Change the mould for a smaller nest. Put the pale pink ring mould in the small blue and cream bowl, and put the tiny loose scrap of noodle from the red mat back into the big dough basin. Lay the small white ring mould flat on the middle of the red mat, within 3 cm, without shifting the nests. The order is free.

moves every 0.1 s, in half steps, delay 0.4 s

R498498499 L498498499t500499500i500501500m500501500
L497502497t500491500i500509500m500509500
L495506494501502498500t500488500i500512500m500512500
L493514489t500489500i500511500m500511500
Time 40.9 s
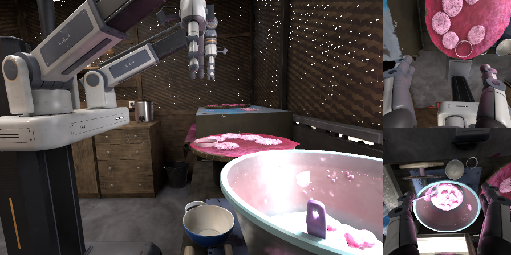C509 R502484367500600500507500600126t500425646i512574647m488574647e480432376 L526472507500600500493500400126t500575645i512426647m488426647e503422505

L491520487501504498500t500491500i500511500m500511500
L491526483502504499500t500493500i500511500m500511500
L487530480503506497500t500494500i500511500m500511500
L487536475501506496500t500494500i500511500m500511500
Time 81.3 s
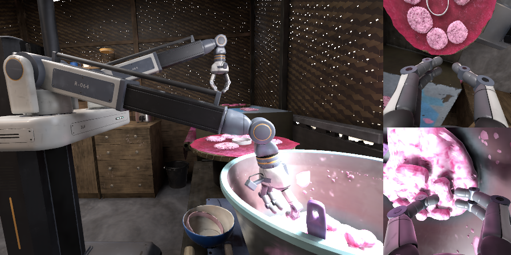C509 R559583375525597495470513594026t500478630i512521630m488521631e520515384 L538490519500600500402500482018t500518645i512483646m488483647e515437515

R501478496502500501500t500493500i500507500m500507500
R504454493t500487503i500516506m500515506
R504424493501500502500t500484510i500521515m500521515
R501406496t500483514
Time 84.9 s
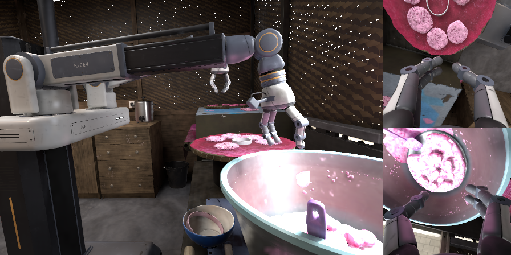C509 R559531375520598496469510595070t500456644i512543645m488543645e521470383 L538490519500600500402500482018t500518645i512483646m488483647e515437515

hold
hold
hold
hold
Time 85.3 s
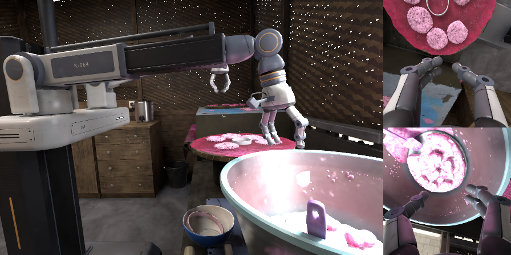C509 R559531375520598496469510595070t500456644i512543645m488543645e521470383 L538490519500600500402500482018t500518645i512483646m488483647e515437515

hold
hold
hold
hold
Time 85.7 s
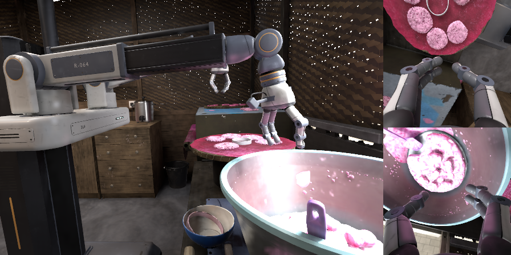C509 R559531375520598496469510595070t500456644i512543645m488543645e521470383 L538490519500600500402500482018t500518645i512483646m488483647e515437515

hold
hold
hold
hold
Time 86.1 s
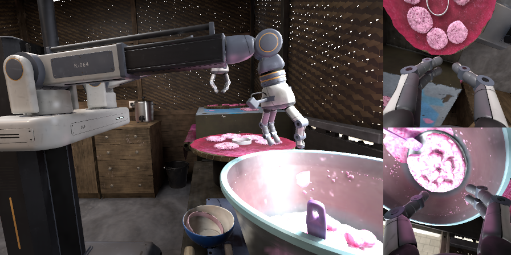C509 R559531375520598496469510595070t500456644i512543645m488543645e521470383 L538490519500600500402500482018t500518645i512483646m488483647e515437515

hold
hold
hold
hold
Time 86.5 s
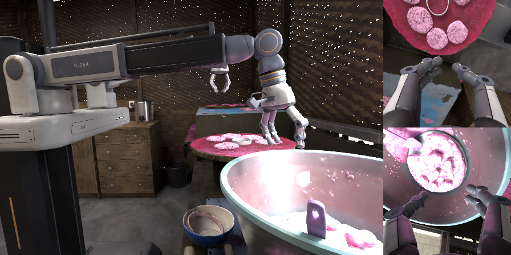C509 R559531375520598496469510595070t500456644i512543645m488543645e521470383 L538490519500600500402500482018t500518645i512483646m488483647e515437515

hold
hold
hold
hold
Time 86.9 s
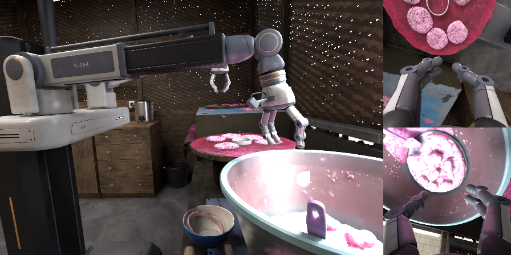C509 R559531375520598496469510595070t500456644i512543645m488543645e521470383 L538490519500600500402500482018t500518645i512483646m488483647e515437515

hold
hold
hold
hold
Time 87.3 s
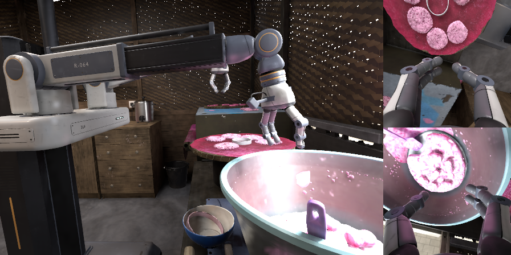C509 R559531375520598496469510595070t500456644i512543645m488543645e521470383 L538490519500600500402500482018t500518645i512483646m488483647e515437515

hold
hold
hold
hold
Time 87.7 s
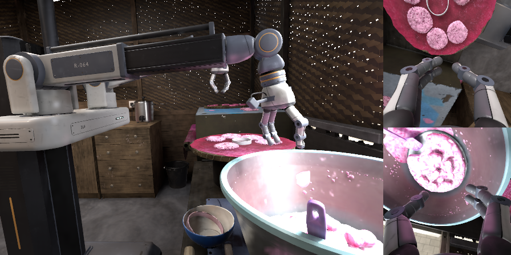C509 R559531375520598496469510595070t500456644i512543645m488543645e521470383 L538490519500600500402500482018t500518645i512483646m488483647e515437515

hold
hold
hold
hold
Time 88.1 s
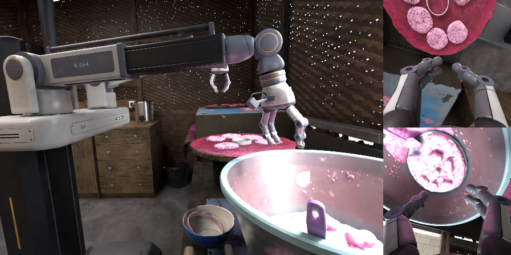C509 R559531375520598496469510595070t500456644i512543645m488543645e521470383 L538490519500600500402500482018t500518645i512483646m488483647e515437515

hold
hold
hold
hold
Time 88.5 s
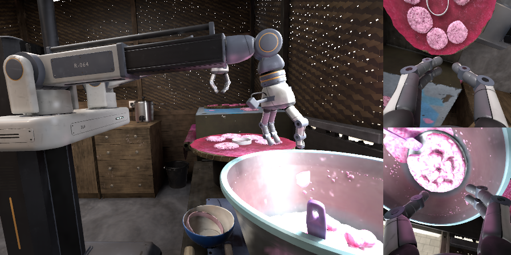C509 R559531375520598496469510595070t500456644i512543645m488543645e521470383 L538490519500600500402500482018t500518645i512483646m488483647e515437515

hold
hold
hold
hold
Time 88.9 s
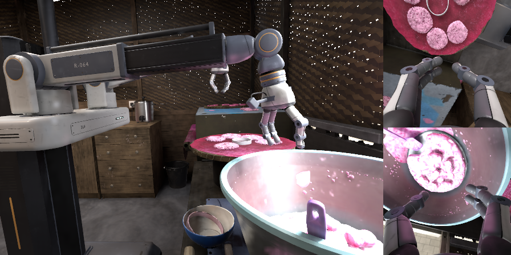C509 R559531375520598496469510595070t500456644i512543645m488543645e521470383 L538490519500600500402500482018t500518645i512483646m488483647e515437515

done
